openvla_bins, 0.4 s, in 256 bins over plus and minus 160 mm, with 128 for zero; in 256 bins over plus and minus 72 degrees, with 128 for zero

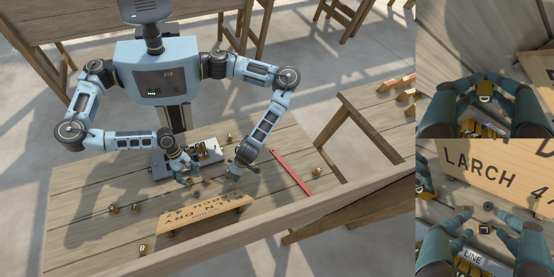R -79 170 894, 37 78 51, -72 59 -37, 42, tips 19 -29 131, 19 29 131, -19 29 131, -19 -29 131. L 116 158 952, -14 48 86, -38 78 -50, 6, tips 19 13 129, 19 -9 127, -19 -20 131, -19 20 131. Base. Camera 1791, -1 -55 -84

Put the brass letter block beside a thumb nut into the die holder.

128 129 130 128 129 128 95 128 128 128 128 128 128 128 128 128 128 128 128 128 128 128 128 128 128 12 128 128 128 128 128 128 128 128 128 128 128 128 128 128 128
